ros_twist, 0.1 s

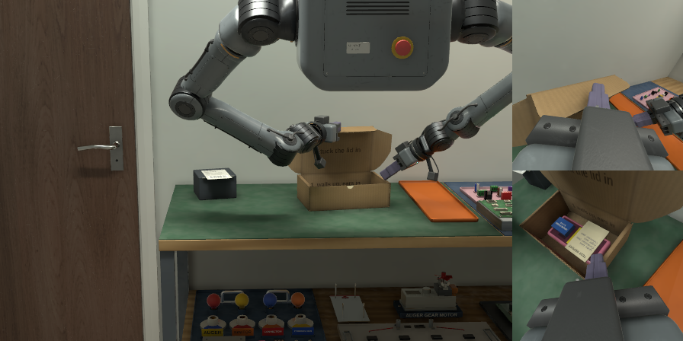R 460 -142 95, 46 62 -64, 80 -60 0, 0. L 482 8 236, 83 -56 0, -56 -83 0, 0. Base. Camera -1670 285 610, 97 -2 -23, -2 -100 0

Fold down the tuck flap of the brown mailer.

right_twist: {linear: {x: 0.000, y: 0.000, z: 0.000}, angular: {x: 0.00, y: 0.00, z: 0.00}}
right_gripper: {position: 0.000}
left_twist: {linear: {x: 0.017, y: 0.008, z: -0.054}, angular: {x: 0.00, y: 0.00, z: 0.00}}
left_gripper: {position: 0.000}
cmd_vel: {linear: {x: 0.000, y: 0.000}, angular: {z: 0.00}}
